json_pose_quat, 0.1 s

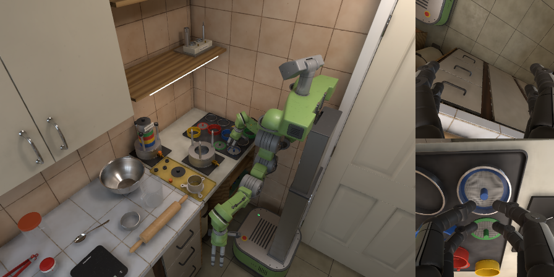R 412 -60 65, 22 0 -97, 0 100 0, 23, tips 19 -20 147, 18 19 147, -18 19 146, -18 -20 147. L 77 638 100, 0 0 -100, -45 89 0, 126, tips 18 74 147, 18 -74 147, -18 -74 147, -18 74 147. Base. Camera -210 1144 1221, 44 -64 -63, -82 -57 0
{"right": {"position": [0.412, -0.060, 0.065], "rotation": [0.113, 0.001, 0.994, -0.002], "gripper": 0.023, "thumb": [0.019, -0.020, 0.147], "index": [0.018, 0.019, 0.147], "middle": [-0.018, 0.019, 0.146], "ring": [-0.018, -0.020, 0.147]}, "left": {"position": [0.077, 0.638, 0.100], "rotation": [0.001, 0.234, -0.972, 0.000], "gripper": 0.126, "thumb": [0.018, 0.074, 0.147], "index": [0.018, -0.074, 0.147], "middle": [-0.018, -0.074, 0.147], "ring": [-0.018, 0.074, 0.147]}, "base": [0.000, 0.000, 0.000]}

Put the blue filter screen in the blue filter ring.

{"right": {"position": [0.412, -0.060, 0.049], "index": [0.018, 0.020, 0.147], "middle": [-0.018, 0.019, 0.147], "ring": [-0.018, -0.020, 0.146]}, "left": {"rotation": [0.001, 0.234, -0.972, 0.001]}}
